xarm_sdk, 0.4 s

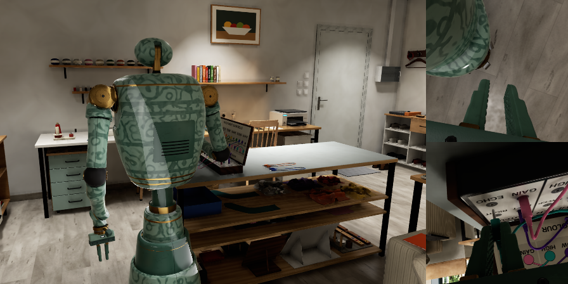R 328 -512 888, -9 -78 -62, 99 -11 -1, 10. L 106 259 554, -19 0 -98, -1 100 0, 20. Base. Camera -1394 504 1404, 86 -47 -20, -48 -88 1
right.set_servo_cartesian([328.3, -512.0, 887.5, -179.2, 51.6, 84.1])
right.set_gripper_position(80)
left.set_servo_cartesian([105.5, 259.5, 554.2, 179.9, -11.0, -179.6])
left.set_gripper_position(153)
base.move(0.0, 0.0, 0.0)

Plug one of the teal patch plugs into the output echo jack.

right.set_servo_cartesian([328.6, -512.0, 879.3, -179.2, 51.6, 84.1])
right.set_gripper_position(0)
left.set_servo_cartesian([105.5, 259.6, 554.1, 179.9, -11.0, -179.6])
